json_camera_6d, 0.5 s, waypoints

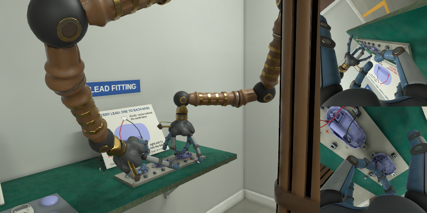R 109 242 1281, 1 99 17, 73 -12 68, 0, tips 0 -8 163, 122 0 174, 0 8 163, -122 0 174. L -57 227 1015, 46 43 78, -24 90 -36, 12, tips 0 16 163, 144 0 160, 0 -16 163, -146 0 158. Base. Camera 1302, -4 -99 -13
{"right": {"position": [0.109, 0.242, 1.281], "rotation": [-0.687, -0.116, 0.718, 0.727, -0.121, 0.676], "gripper": 0.000, "thumb": [0.000, -0.008, 0.163], "index": [0.122, 0.000, 0.174], "middle": [0.000, 0.008, 0.163], "ring": [-0.122, 0.000, 0.174]}, "left": {"position": [-0.057, 0.227, 1.015], "rotation": [0.857, 0.024, -0.514, -0.239, 0.903, -0.357], "gripper": 0.012, "thumb": [0.000, 0.016, 0.163], "index": [0.144, 0.000, 0.160], "middle": [0.000, -0.016, 0.163], "ring": [-0.146, 0.000, 0.158]}, "base": [0.000, 0.000, 0.000]}

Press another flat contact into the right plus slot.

{"right": {"position": [0.109, 0.246, 1.281], "rotation": [-0.687, -0.116, 0.718, 0.727, -0.121, 0.676], "gripper": 0.000, "thumb": [0.000, -0.006, 0.162], "index": [0.122, 0.000, 0.174], "middle": [0.000, 0.003, 0.160], "ring": [-0.122, 0.000, 0.174]}, "left": {"position": [-0.057, 0.227, 1.015], "rotation": [0.857, 0.024, -0.514, -0.239, 0.903, -0.357], "gripper": 0.012, "thumb": [0.000, 0.016, 0.163], "index": [0.147, 0.000, 0.156], "middle": [0.000, -0.016, 0.163], "ring": [-0.146, 0.000, 0.158]}, "base": [0.000, 0.000, 0.000]}
